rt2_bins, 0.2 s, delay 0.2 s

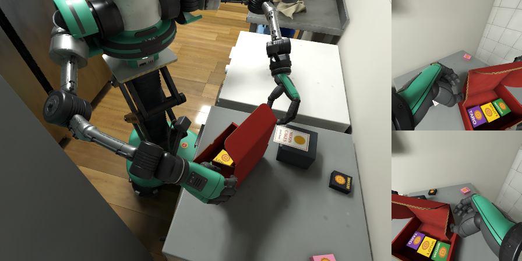R 666 -84 181, -14 66 -74, 97 23 3, 26, tips 14 26 124, 21 67 125, 4 67 125, -13 68 122, -28 70 109. L 599 171 176, 17 -65 -74, -97 -23 -2, 26, tips 14 -26 124, 21 -68 126, 4 -67 125, -12 -68 122, -28 -70 109. Base. Camera 846 -299 720, -50 35 -79, 57 82 0

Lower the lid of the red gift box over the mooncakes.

0 127 134 127 128 128 128 186 129 128 128 128 128 128 128 128 128 128 128 128 128 128 128 133 113 127 128 128 128 185 128 128 128 128 128 128 128 128 128 128 128 128 128 128 128 128 128 128
